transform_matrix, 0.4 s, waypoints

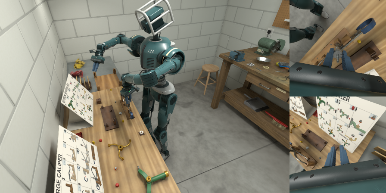R 421 -342 277, 60 35 -72, 49 -87 -1, 13. L 335 46 129, 1 0 -100, 96 27 0, 25. Base. Camera 822 936 896, -48 -66 -58, -80 60 -2
right matrix: 0.629 0.494 0.600 0.421 0.350 -0.869 0.348 -0.342 0.694 -0.009 -0.720 0.277; gripper: 0.013
left matrix: -0.272 0.962 0.006 0.335 0.962 0.272 -0.003 0.046 -0.004 0.005 -1.000 0.129; gripper: 0.025
base: 0.000 0.000 0.000

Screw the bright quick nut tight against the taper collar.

right matrix: 0.629 0.494 0.600 0.421 0.350 -0.870 0.348 -0.342 0.694 -0.009 -0.720 0.277
left matrix: -0.788 0.616 0.002 0.335 0.616 0.788 -0.005 0.046 -0.005 -0.003 -1.000 0.129; gripper: 0.040
